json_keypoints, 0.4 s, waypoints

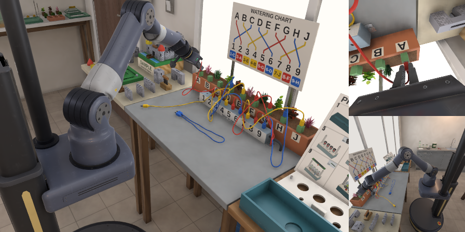R 727 300 954, 70 5 -72, -7 100 0, 12. Base. Camera -159 -787 1532, 48 70 -53, 83 -55 1
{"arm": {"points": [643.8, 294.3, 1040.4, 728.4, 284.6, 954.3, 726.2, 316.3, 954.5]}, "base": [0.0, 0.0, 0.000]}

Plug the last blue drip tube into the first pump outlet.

{"arm": {"points": [644.0, 294.5, 1039.9, 728.3, 276.7, 953.1, 725.1, 323.9, 953.2]}}
